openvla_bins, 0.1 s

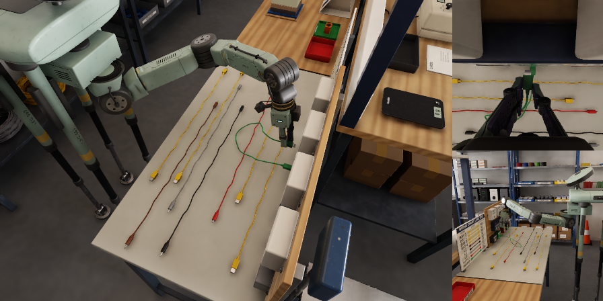R 191 -36 898, 20 66 73, -38 73 -56, 17. Base. Camera 1664, 0 -61 -79

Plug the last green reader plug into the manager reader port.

130 130 128 128 128 128 0 128 128 128
